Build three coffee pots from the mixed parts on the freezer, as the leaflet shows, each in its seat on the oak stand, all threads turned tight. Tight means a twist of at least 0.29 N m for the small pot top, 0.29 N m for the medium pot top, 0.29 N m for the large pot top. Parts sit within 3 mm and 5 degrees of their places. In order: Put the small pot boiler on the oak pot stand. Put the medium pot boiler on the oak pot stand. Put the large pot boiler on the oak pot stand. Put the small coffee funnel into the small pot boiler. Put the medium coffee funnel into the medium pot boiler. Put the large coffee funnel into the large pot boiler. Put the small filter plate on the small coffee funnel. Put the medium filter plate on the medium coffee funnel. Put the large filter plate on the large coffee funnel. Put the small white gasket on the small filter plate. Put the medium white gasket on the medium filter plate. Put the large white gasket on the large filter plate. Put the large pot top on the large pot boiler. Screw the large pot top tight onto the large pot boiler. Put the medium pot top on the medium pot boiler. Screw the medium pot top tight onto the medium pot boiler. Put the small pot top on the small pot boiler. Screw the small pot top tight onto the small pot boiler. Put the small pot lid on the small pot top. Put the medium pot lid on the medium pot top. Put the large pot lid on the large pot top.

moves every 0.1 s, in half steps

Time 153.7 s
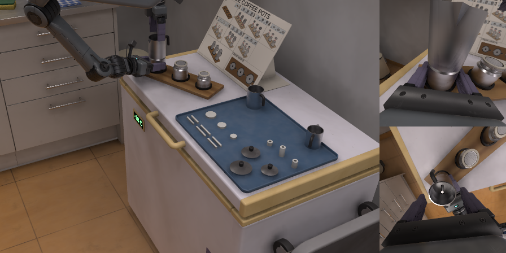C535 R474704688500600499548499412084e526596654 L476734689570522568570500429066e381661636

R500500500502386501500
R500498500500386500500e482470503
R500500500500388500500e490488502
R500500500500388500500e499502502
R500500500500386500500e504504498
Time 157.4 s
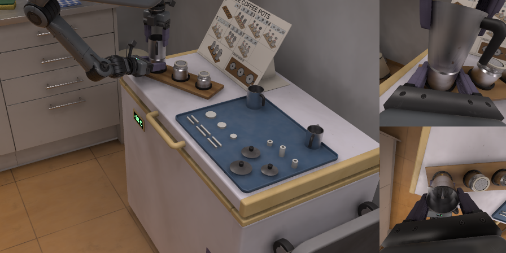C535 R474712688500600499583500444069e529617648 L476734689569523568570500429066e381661637

R503504500500608500500e503508497
R503504500500608500500e500502500
R503504500500610500500e501504498
R503504500500610500500e501504498
R503504500500608500500e501504498
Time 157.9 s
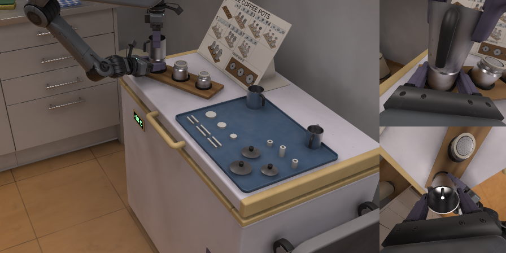C535 R474712688500600500494500400069e529618648 L476734689569523568570500429066e381661636

R503504500500608500500e501504498
R503504500500608500500e503502500
R503504500500604500500e501506498
R503504497500586500500e501506498
R503504497500564500500e502498501
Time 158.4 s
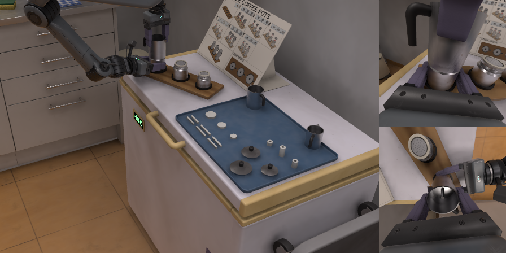C535 R474712688499600500421500439069e530619647 L476734689570522568570500429066e381661636

R501504498498546499500
R501504498498532499500
R503504497500520500500
hold
hold
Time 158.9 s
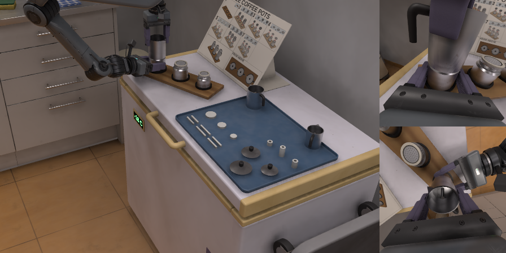C535 R474712688500600501409500458069e530619647 L476734689571522567568500427066e380660637

R500500500500500500500
hold
hold
hold
R501500498500502500513 L499500502500498500514
hold
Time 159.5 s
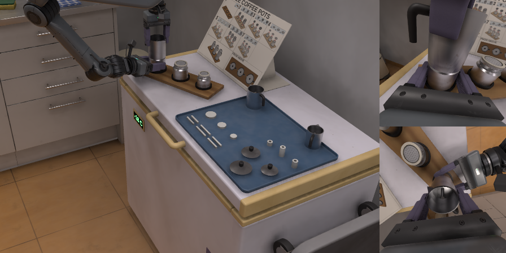C535 R474712688499600501410500457069e530619647 L476734689570522567569500428066e380660637

hold
hold
hold
hold
hold
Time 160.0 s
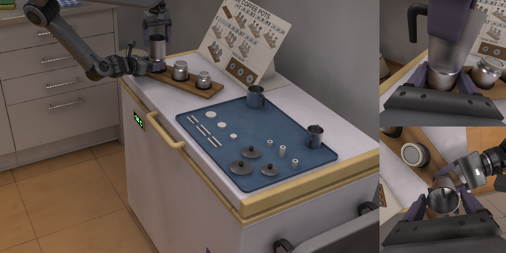C535 R474712687500600501409500458082e530619647 L475734689570523568570500428068e380660637

hold
L500500497
R500480500500506500500e504480508 L487496484
R502456501e510454516 L467490468
R512436495500490500500e525430520 L450484453
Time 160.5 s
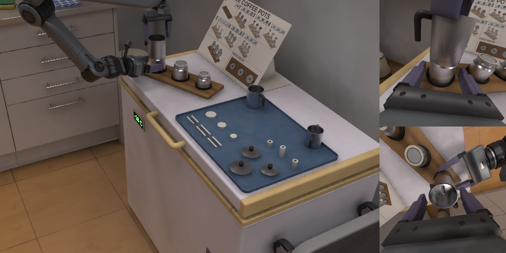C535 R475706688499600501409500459082e531614649 L470732684570523568570500428080e376660636

R527428483497472500492e541414516 L448482444500500500492
R554452467498448499500e563426503 L484488438
R574488452498424499500e580458486 L533494439501498498500
R590508442498408499500e584470477 L564498442
R594512440500400500500 L572500445498498499500
